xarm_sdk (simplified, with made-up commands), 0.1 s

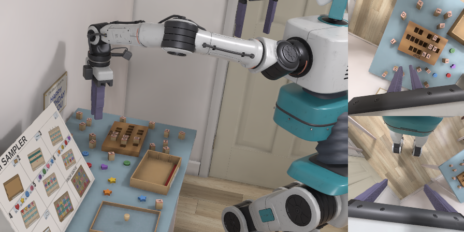R 372 20 295, 0 0 -100, 0 100 0, 128. L 418 597 67, -1 0 -100, -98 19 1, 23. Base. Camera -837 1317 817, 69 -57 -45, -58 -80 12
right.set_servo_cartesian([371.9, 20.3, 294.8, -180.0, 0.1, 180.0])
right.set_gripper_position(850)
left.set_servo_cartesian([418.1, 596.5, 67.3, 179.5, -0.2, -101.0])
left.set_gripper_position(151)
base.move(0.0, 0.0, 0.0)

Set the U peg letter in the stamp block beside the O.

right.set_servo_cartesian([371.7, 20.3, 294.5, -180.0, 0.0, 180.0])
left.set_servo_cartesian([451.9, 598.0, 66.2, 180.0, 0.1, -121.2])
base.move(0.0, -0.1, 0.0)
